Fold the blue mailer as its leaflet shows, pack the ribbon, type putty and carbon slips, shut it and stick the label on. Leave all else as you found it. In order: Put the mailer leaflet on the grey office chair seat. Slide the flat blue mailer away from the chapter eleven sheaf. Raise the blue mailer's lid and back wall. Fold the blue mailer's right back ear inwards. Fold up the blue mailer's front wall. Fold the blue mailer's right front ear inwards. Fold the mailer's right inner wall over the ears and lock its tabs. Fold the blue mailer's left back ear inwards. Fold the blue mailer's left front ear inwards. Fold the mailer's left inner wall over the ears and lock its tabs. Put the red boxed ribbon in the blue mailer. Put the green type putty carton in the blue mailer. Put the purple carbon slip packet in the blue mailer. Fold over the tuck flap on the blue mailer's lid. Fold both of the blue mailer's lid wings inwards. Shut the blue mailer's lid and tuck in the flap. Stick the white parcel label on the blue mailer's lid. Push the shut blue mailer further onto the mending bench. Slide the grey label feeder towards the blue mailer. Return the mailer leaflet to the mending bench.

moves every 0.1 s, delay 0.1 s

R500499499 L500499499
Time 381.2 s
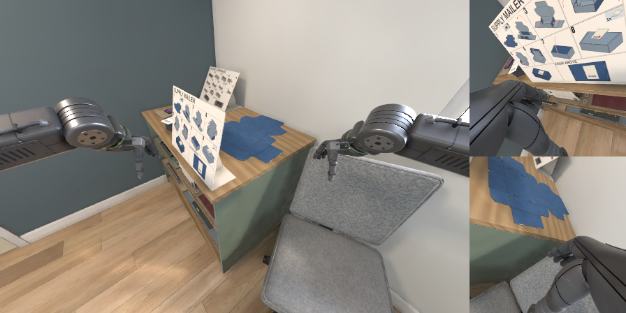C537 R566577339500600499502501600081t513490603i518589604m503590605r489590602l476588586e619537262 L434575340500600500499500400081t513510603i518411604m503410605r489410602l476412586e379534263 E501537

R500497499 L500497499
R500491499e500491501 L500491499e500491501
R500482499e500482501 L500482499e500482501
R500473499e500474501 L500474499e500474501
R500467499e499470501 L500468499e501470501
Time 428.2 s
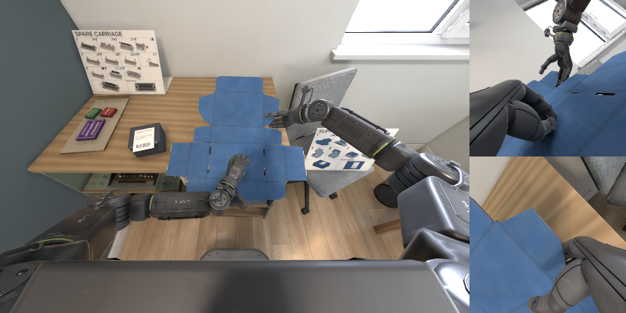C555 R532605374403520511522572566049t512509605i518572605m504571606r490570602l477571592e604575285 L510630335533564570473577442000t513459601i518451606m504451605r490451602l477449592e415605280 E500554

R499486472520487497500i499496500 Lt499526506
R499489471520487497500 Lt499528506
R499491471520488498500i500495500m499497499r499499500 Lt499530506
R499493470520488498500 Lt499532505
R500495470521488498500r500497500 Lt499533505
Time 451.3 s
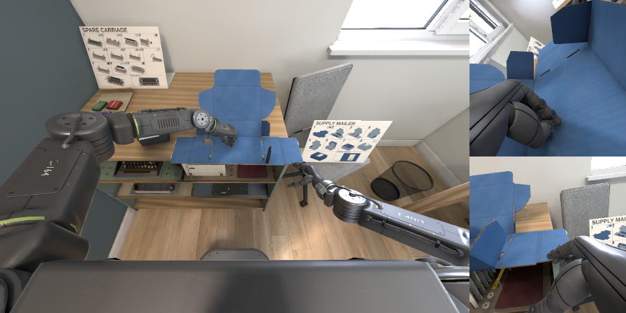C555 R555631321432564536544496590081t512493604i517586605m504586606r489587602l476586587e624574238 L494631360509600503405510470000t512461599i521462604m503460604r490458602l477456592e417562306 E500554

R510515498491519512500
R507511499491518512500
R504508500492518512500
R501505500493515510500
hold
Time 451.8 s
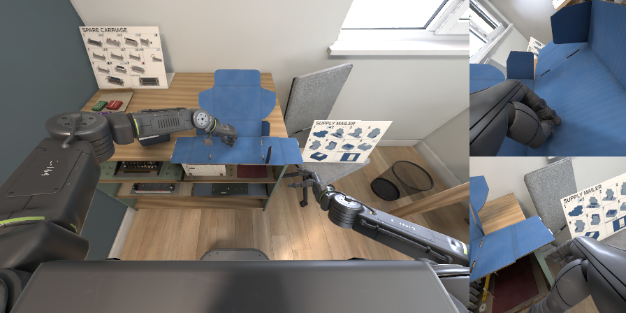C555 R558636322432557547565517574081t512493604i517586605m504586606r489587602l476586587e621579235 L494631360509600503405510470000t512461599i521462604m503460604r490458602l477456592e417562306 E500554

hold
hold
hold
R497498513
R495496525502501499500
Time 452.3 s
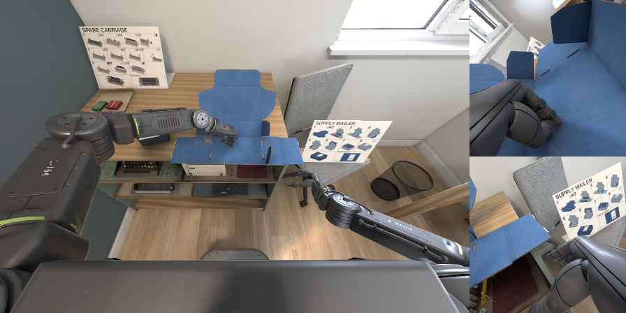C555 R558636323433557548567519572081t512493604i517586605m504586606r489587602l476586587e621581236 L494631360509600503405510470000t512461599i521462604m503460604r490458602l477456592e417562306 E500554

R495490524508501496500
R495485512515501492500t500499500
R495481503519500490500
R493480499521499489500t500499500i501503499m500502500r500501500l500501500
R489481500520498489500
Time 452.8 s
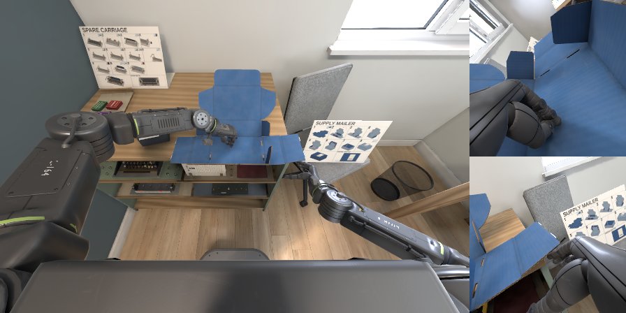C555 R556630329439553559568498573081t512491604i517586605m504587606r489587602l476586587e617588234 L494631360509600503405510470000t512461599i521462604m503460604r490458602l477456592e417562306 E500554

R484482500520497488500i501503499r500501500
R479484500518497487500l500501499e485522496
R474485500515498485500t500502500i501499500m500498499r500498500l501500500
R467487501512502483500t500505501i500497501m500499500
R463488501509506482500t501500500i501499500m500499500r500499500l500501499
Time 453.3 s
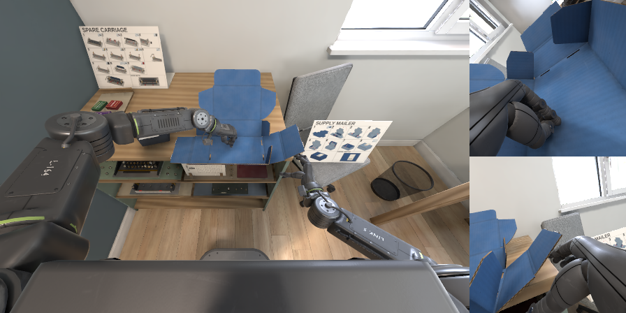C555 R548623329448549570562466570080t512494604i517586605m504587605r489586602l477585587e610598232 L494630360509600503405510470000t512461599i520462604m503460604r490458602l477456592e417562306 E500554

R465489503508508483500t500499500
R470489505508509485500t500496499i501503499m500501500r500503500l499502499
R477488507509507487500i501504499
R482487509509504487500t500499500r500501500e479515513
R485484511510498486500e492505517
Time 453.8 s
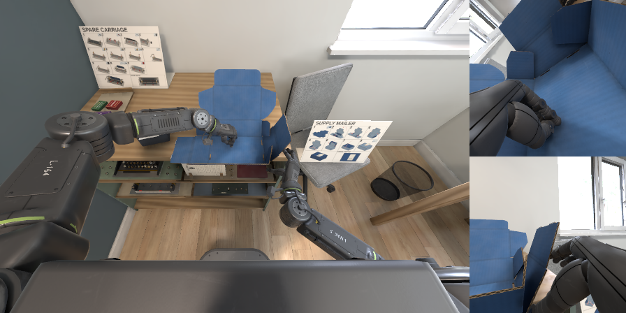C555 R536618332468549581559444558081t512491604i517588605m504588605r489589602l476586587e595612236 L494630360509600503405510470000t512461599i521462604m503460604r490458602l477456592e417562306 E500554

R486483512509492485500t500503501i501498500m500498500r500497500l500498501
R488486511507488484500t500509502i500497501m500499500r500494500l500496502
R490489510503487484500t501511503i500496501m500499500
R491492509501486485500t502510502m500499500
R491493509500486485500t502508501i501497501
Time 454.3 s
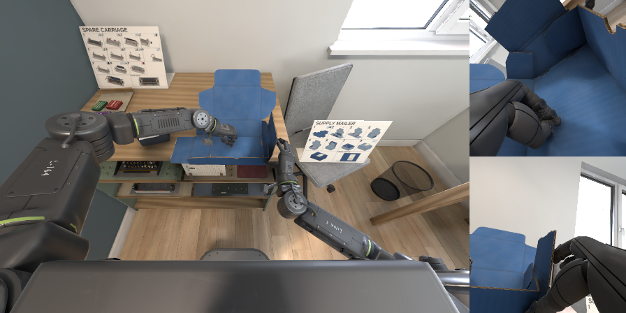C555 R531613337467550580535428559076t511497605i517584606m504586605r489583602l476583588e599609244 L494630360509600503405510470000t512461599i521462604m503460604r490458602l477456592e417562306 E500554

R491495507498485484500r500499500
R491497506497485484500t501505500m500498500l501499501
R491499504495485483500r500499500
R491500503494485483500t501505501i501499500r500499500
R491501503492486482500t501505501i501498500m500499500r500498500l500499501
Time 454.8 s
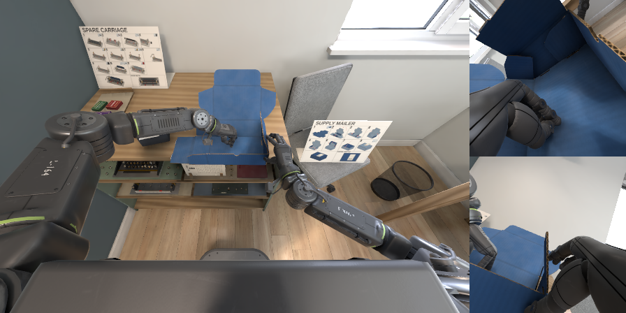C555 R528612339464562570503426567071t512500605i516582606m504584605r489582602l477581589e606600252 L494630360509600503405510470000t512461599i520462604m503461604r490458602l477456592e417562306 E500554

R491502503491487482500t501505501m500499500
R491503503490488482500
R491504502491489483500t501505500m500499500
R493503502493492487500
Rr500499500l500499500
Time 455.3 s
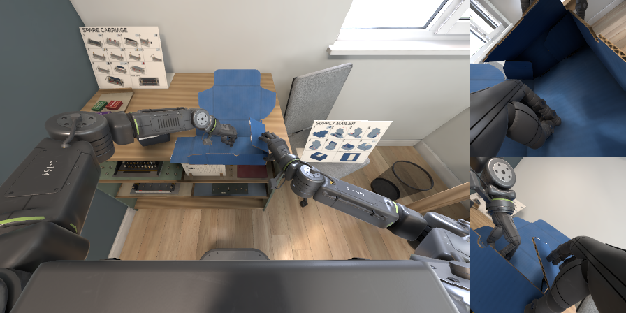C555 R525613340471578555474438574067t513502605i516580606m504583605r489580602l477581589e610591262 L494630360509600503405510470000t512461599i520462604m503461604r490458602l477456592e417562306 E500554

hold
Rt500505500i501498500m500498500r500498500l500499501
hold
Rt500505500
Rt500506500i502497500m500498500r500498500l500498501 L499500497e502495502
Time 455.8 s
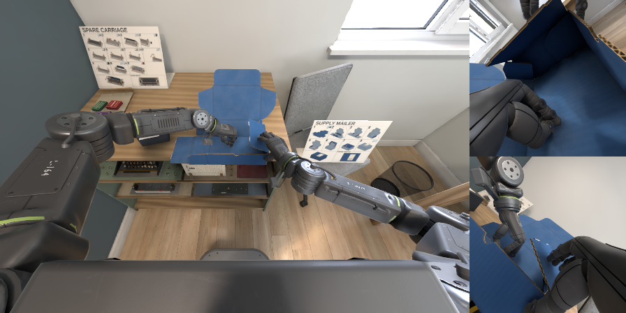C555 R525613340472579554472439574066t513502605i516580606m504581605r490578602l477579590e610590263 L494630360509600503405510470000t512461599i520462604m503461604r490458602l477456592e417562306 E500554

L499489497
Rt500507500 L492479502497497499500t496506501i503492502m500496501r500497500l499498500
Rt499507500i501495501m500498500r500498500l500498501 L480474512493492497500t495517503i502486503m500486503r500492501l498488502
L470476518489487494500t495528503i501476503m499478503r500477501l499479501
R499500498t499506500i500493501m500498500r500498500l500498501 L466479521487485493500t498528502i500476502m500476501r500475500l501478500
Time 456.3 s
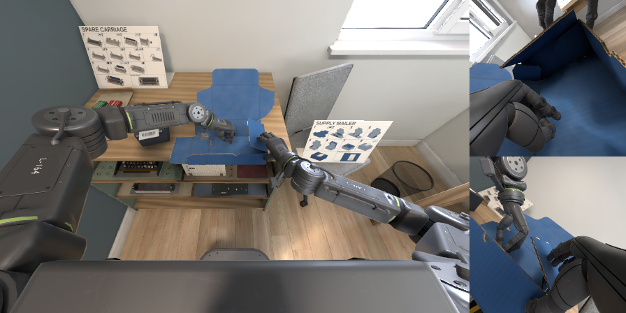C555 R525614339472579554472440575062t514506605i517581605m504579605r490575602l477576591e610590262 L489623362512599497408510462017t508476602i524446608m503448606r489448603l475445594e414558305 E500554

Rm500498500r500498500 L466482521486484492500t501518500i498482500m501484499l501486499
L468483519486484492500t502507500i497491498m501490499l501491498
Rt500506500l500499500 L470485517486484492500t502501501i498495498
Rt500505500r500499500 L471485516487484492500t502500501i497497498e495499497
Rt499503500i501494500 L473487515487484492500t502499501e497499498
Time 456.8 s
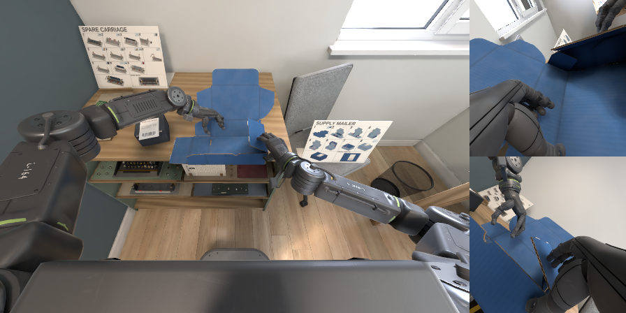C555 R525614339472579554472440575060t513507605i517581605m504577605r490573602l477574592e610590262 L476616370526595481421510439050t510493603i520430608m503431606r489430602l476429591e410559303 E500554

Rt499501500i501495500 L475487514486484492500i498500499e499499499
Rt499500500m500501500 L476489512486484491500i499501499e500501501
Ri501496501 L478490511486484491500
Rt499500500 L479491510487484491500t501500501
L480492510487484492500t502499501i499500499
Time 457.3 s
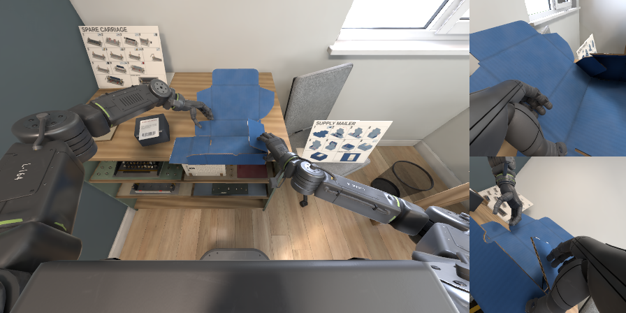C555 R525614339472579554472440575061t513506605i517580605m504578605r490573602l477574592e611590262 L466611376544585470439504421049t511492604i518430606m503430606r489430602l476428591e409559302 E500554

Rt499500500 L482493510486484492500
Ri501497500 L483494509486484492500e502508500
Rt499499500 L485495508486484491500e501510498
L485496508487484491500e501510499
L486497508487485491500e504509501
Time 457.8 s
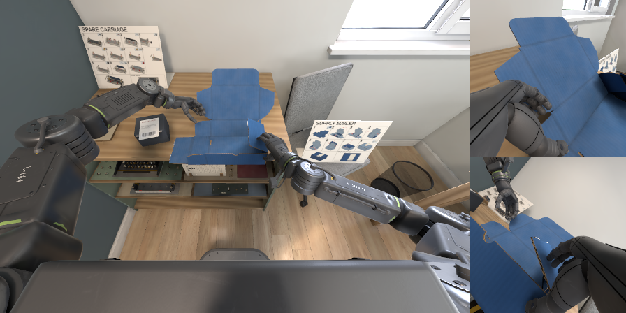C555 R525614339472579554472440575062t513505605i517581605m504578605r490573602l477574592e611590262 L460608380562571467460492409048t513491604i517430605m503430606r489430602l476428591e409562302 E500554

L488498507486485491500
Rt500497500r500505500l500505499 L489498507486484491500
L490499507486484491500
L491500507487484491500e503509500
Rt500498500 L492501508487484491500
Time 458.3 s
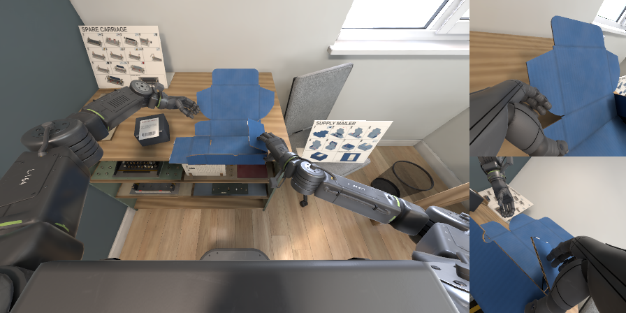C555 R525614339472579554472440575065t513502605i517581605m504578605r490577602l477579590e611590262 L455607384578555470479477405048t513491604i517430605m503430606r489430602l476428591e409564302 E500554

Ri501496501 L492501508487484491500
Ri501495501 L493502508487484491500
L494503509487484491500
Ri501494501 L495504509486485491500
L496505510486485491500
